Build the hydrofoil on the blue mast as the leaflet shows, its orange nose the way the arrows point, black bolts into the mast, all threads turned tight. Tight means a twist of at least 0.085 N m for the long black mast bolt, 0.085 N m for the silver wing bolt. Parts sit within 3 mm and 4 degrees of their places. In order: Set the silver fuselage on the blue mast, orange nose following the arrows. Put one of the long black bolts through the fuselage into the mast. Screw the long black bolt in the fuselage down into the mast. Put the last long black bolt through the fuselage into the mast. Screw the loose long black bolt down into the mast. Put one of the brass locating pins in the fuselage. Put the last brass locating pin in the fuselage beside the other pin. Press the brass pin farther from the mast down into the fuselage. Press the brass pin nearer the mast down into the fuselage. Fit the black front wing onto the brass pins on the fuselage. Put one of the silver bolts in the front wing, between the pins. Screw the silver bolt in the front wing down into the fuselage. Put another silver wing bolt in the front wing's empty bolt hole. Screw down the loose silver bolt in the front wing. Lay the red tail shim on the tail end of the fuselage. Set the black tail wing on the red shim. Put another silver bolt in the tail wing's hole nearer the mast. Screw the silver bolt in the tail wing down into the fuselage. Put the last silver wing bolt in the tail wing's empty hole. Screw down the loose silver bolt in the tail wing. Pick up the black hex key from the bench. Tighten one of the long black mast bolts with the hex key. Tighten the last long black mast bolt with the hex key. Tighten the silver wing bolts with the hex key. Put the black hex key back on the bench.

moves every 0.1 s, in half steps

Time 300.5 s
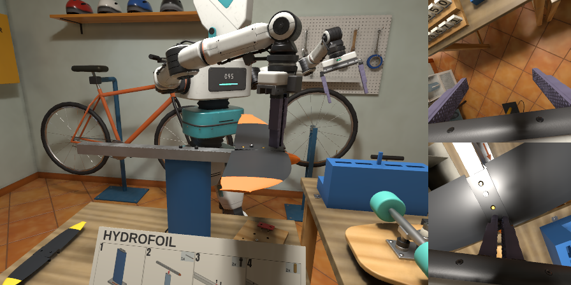C516 R539545404499600500566500575008e478495444 L641529527526594478412533534128e622496611

R504500501500550500500
R504500501500600500500
R502500501501618498500
R502500501501620498500
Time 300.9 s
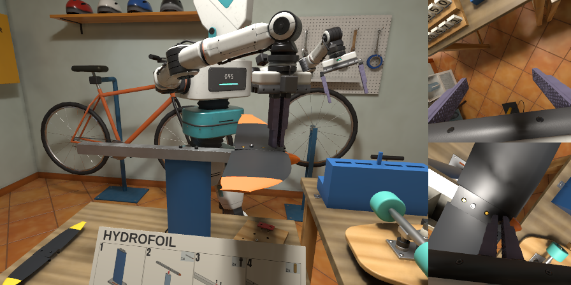C516 R539545404500600500599500515008e478495444 L641529527526594478412533534128e622496611

R502500501500620500500
R502500501500620500500
R500500500500620500500e496492501
R500500500500620500500
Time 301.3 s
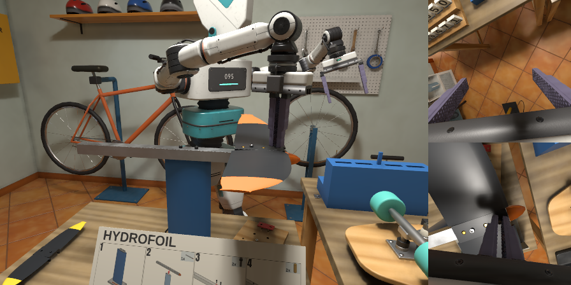C516 R539545404500600500573500432008e478494444 L641529527526594478412533534128e622496611

R500500500500620500500
R500500500500620500500
R499500502500620500500
R499500502500620500500
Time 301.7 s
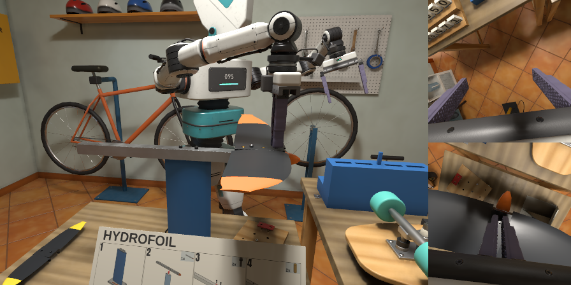C516 R539545404500600500493500400008e478494444 L641529527526594478412533534128e622496611

R499500502500620500500
R499500504500620500500
R499500504502620501500
R499500504502620501500
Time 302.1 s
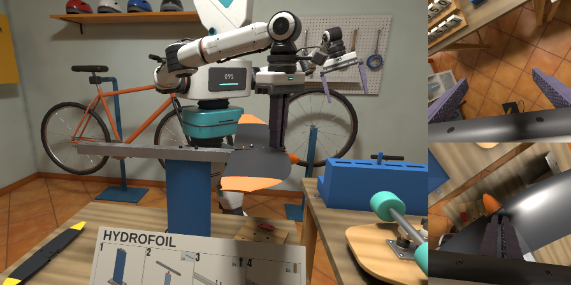C516 R539545403500600500417500444008e477494444 L641529527526594478412533534128e622496611

R499500504502620501500
R501500504502620501500
R501500504502620501500
R501500504500620500500
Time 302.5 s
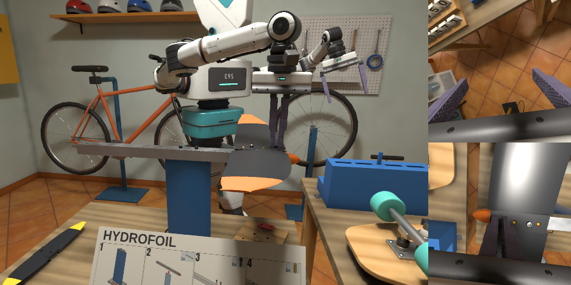C516 R539545403500600500405500530008e477493444 L641529527526594478412533534128e622496611

R501500504500618500500
R501500504502618501500
R503500505502620501500
R503500505500620500510
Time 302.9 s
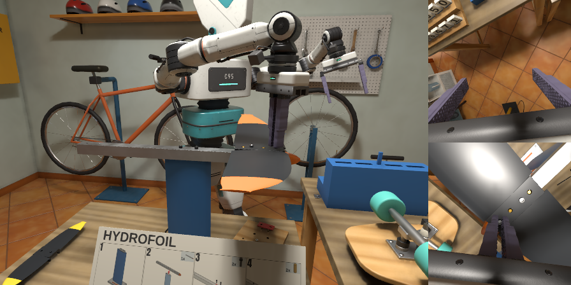C516 R539545403499600500464500593008e477493444 L641529527526594478412533534128e622496611

R503500503500620500508
R503500503501604498500
R503500503501520498500
R503500503502430499500
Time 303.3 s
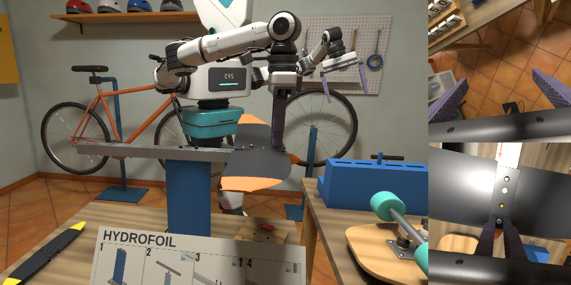C516 R539545404500600500502500600016e477493444 L641529527526594478412533534128e621496611

R500502500502388501500
R501500498500380500500
R500500500500380500500
R500500500500380500500
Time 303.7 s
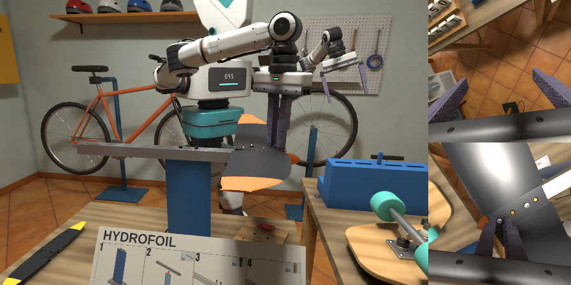C516 R539545404500600500424499565016e478493444 L641529527526594478412533534128e622496611

R500500500500380500500
R500500500500380500500
R500500500500380500500
R500500500501380498500
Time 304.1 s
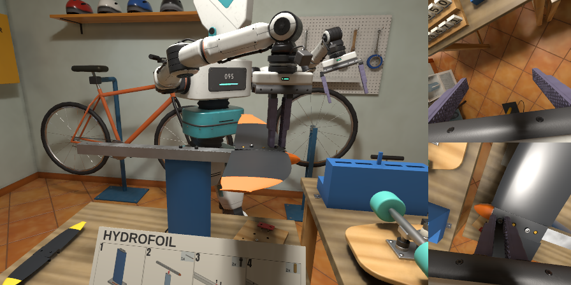C516 R539545404499600500402500481016e478494444 L641529527526594478412533534128e622496611

R500500500501380498500
R500500500500380500500
R500500500500380500500
R500500500500380500500
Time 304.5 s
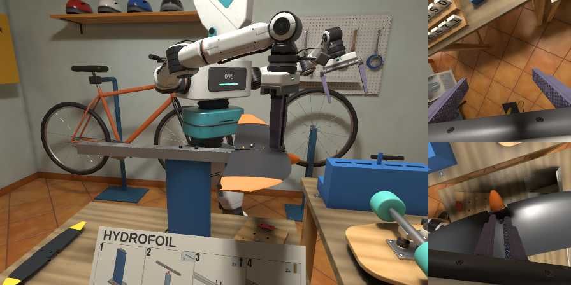C516 R539545404500600500454500411016e478494444 L641529527526594478412533534128e622496611

R499500498500380500500
R499500498500380500500
R500500500500380500500
R502500501500380500500
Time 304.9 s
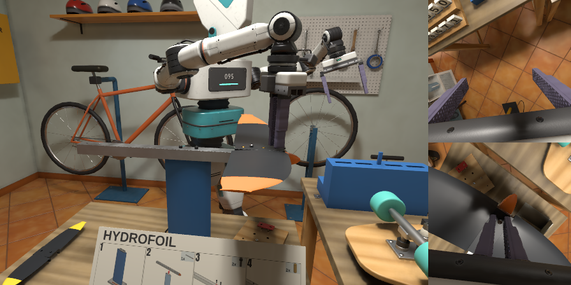C516 R539545404500600500541500409016e478495444 L641529527526594478412533534128e622496611

R500500500500380500500
R500500500500380500500
R500500500500380500500
R500500500502380501500
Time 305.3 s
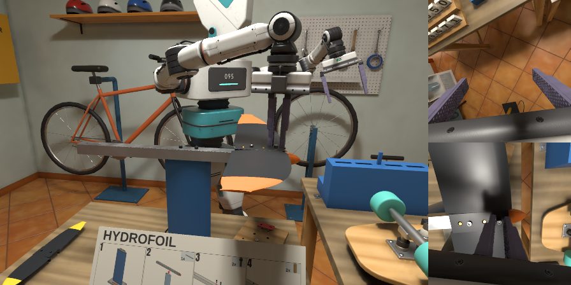C516 R539545404500600500597500475016e477495444 L641529527526594478412533534128e622496611

R500500500502380501500
R500500500500380500484
R500500500498380499500
R500500500500388500500
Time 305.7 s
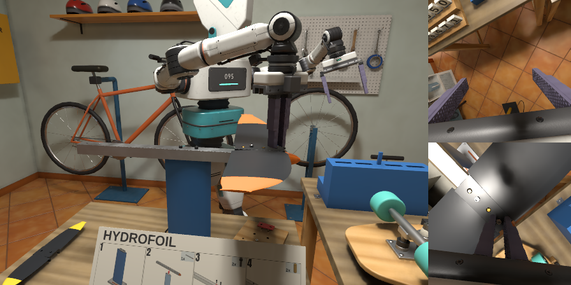C516 R539545404500600500580500560016e478495444 L641529527526594478412533534128e622496611

R500500500500430500500
hold
R502500501500496500500
hold
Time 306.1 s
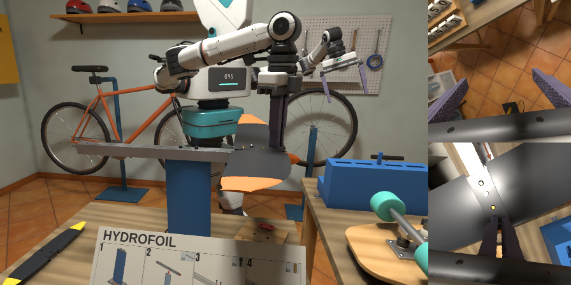C516 R539545404500600500566500575009e478495444 L641529527526594478412533534128e621496611

hold
hold
R502500501500550500500
R502500501500600500500
R502500501500618500500
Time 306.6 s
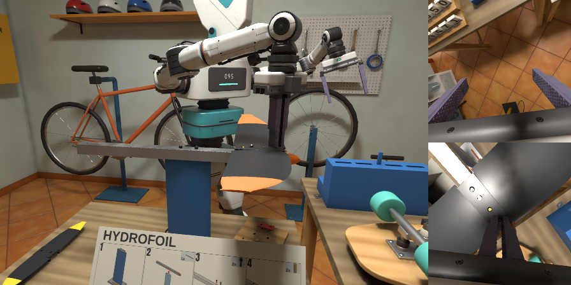C516 R539545404499600500588500547009e478495444 L641529527526594478412533534128e622496611

R502500501500620500500
R502500501500620500500e495492503
R502500501498620499500
R502500501498620499500
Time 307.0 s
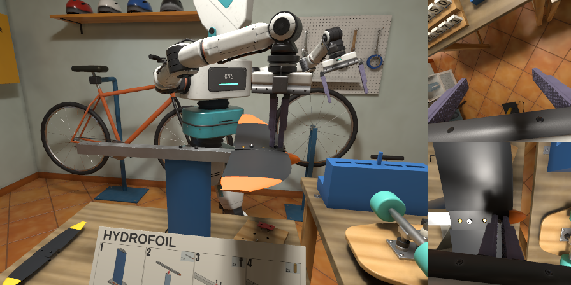C516 R539545404500600500592500460009e478494444 L641529527526594478412533534128e622496611

R500500500500620500500
R499500502501620498500
R499500502500620500500
R499500502500620500500
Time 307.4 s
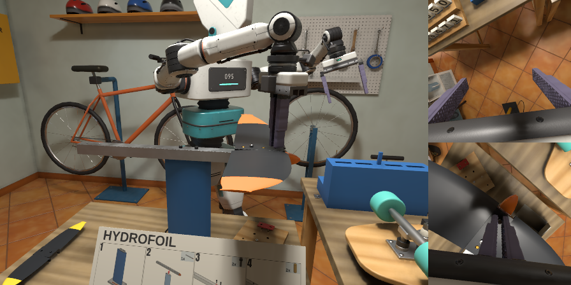C516 R539545404500600500526500403009e478494444 L641529527526594478412533534128e622496611

R499500502500620500500
R499500502500620500500
R499500502500620500500
R499500502500620500500
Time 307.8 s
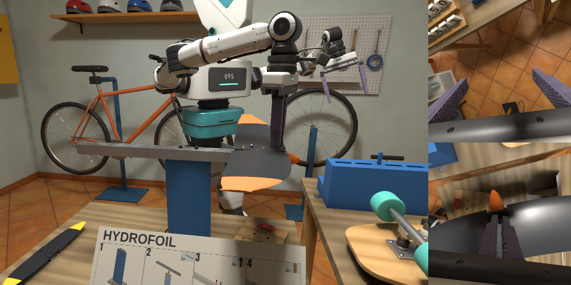C516 R539545404500600500440500420009e478494444 L641529527526594478412533534128e622496611

R499500502500620500500
R501500502500620500500
R501500502500620500500
R501500502500620500500
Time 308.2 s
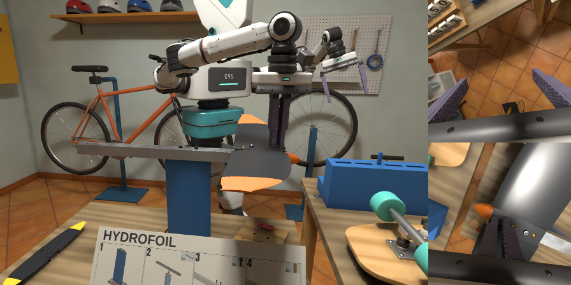C516 R539545403500600500400500497009e478493444 L641529527526594478412533534128e622496611

R501500502500620500500
R501500502500620500500
R501500502501620498500
R501500502501620498500
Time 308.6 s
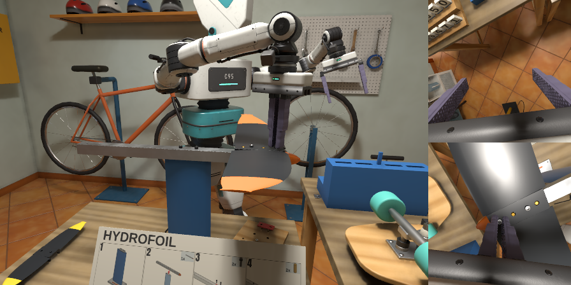C516 R539545404500600500435500576009e477493444 L641529527526594478412533534128e622496611

R501500502500620500510
R501500502500620500507
R501500502500602500500
R501500502501520498500
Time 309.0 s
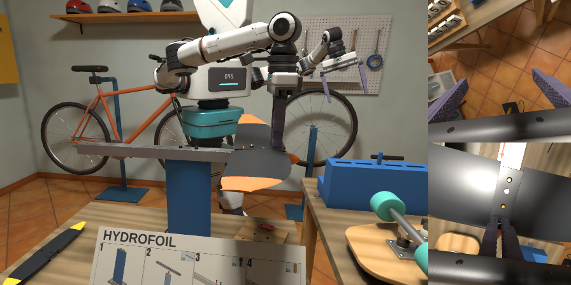C516 R539545404500600500514501599008e477493444 L641529527526594478412533534128e622496611

R501500502502430499500
R499502498502388501500
R501502498500380500500
R500500500498380499500
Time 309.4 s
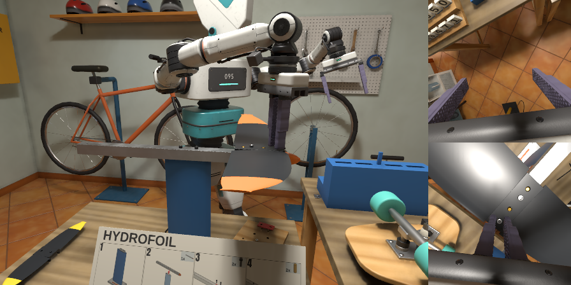C516 R539546404500600501449499586016e478494444 L641529527526594478412533534128e622496611

R500498500500380500500
R500500500500380500500
R500502500500380500500
R498500499500380500500
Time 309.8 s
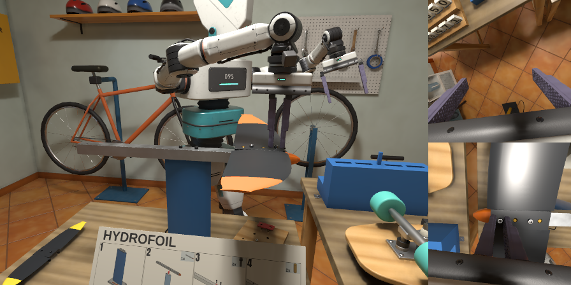C516 R539546404500600500401500514016e478494444 L641529527526594478412533534128e622496611

R500500500500380500500
R500500500500380500500
R500500500500380500500
R500500500500380500500
